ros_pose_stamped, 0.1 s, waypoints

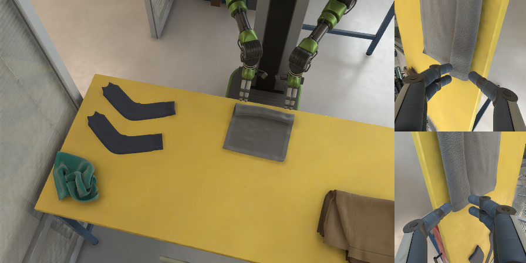R 424 -94 861, 66 0 -75, 75 0 66, 28, tips 0 -23 146, 12 22 147, -12 22 147. L 424 109 860, 67 0 -75, -75 0 -67, 28, tips 0 23 145, 12 -22 147, -12 -22 147. Base. Camera 1405 -36 2328, -45 -14 -88, -23 97 -3
right_pose: {position: {x: 0.4241, y: -0.0943, z: 0.8612}, orientation: {x: 0.663, y: 0.659, z: 0.250, w: 0.251}}
right_gripper: {position: 0.0279}
right_thumb: {thumb_x: 0.0000, thumb_y: -0.0231, thumb_z: 0.1457}
right_index: {index_x: 0.0115, index_y: 0.0220, index_z: 0.1472}
right_middle: {middle_x: -0.0115, middle_y: 0.0218, middle_z: 0.1471}
left_pose: {position: {x: 0.4242, y: 0.1090, z: 0.8603}, orientation: {x: -0.660, y: 0.661, z: -0.253, w: 0.251}}
left_gripper: {position: 0.0277}
left_thumb: {thumb_x: 0.0000, thumb_y: 0.0228, thumb_z: 0.1451}
left_index: {index_x: 0.0115, index_y: -0.0220, index_z: 0.1465}
left_middle: {middle_x: -0.0115, middle_y: -0.0221, middle_z: 0.1467}
base: {forward: 0.0000, left: 0.0000, turn_left: 0.000}

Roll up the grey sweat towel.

right_pose: {position: {x: 0.4280, y: -0.0945, z: 0.8571}, orientation: {x: 0.671, y: 0.673, z: 0.221, w: 0.221}}
right_gripper: {position: 0.0278}
right_thumb: {thumb_x: 0.0000, thumb_y: -0.0236, thumb_z: 0.1458}
right_index: {index_x: 0.0115, index_y: 0.0219, index_z: 0.1472}
right_middle: {middle_x: -0.0115, middle_y: 0.0217, middle_z: 0.1471}
left_pose: {position: {x: 0.4290, y: 0.1094, z: 0.8570}, orientation: {x: -0.670, y: 0.672, z: -0.223, w: 0.222}}
left_gripper: {position: 0.0278}
left_index: {index_x: 0.0115, index_y: -0.0221, index_z: 0.1465}
left_middle: {middle_x: -0.0115, middle_y: -0.0217, middle_z: 0.1466}
base: {forward: 0.0005, left: -0.0007, turn_left: -0.001}
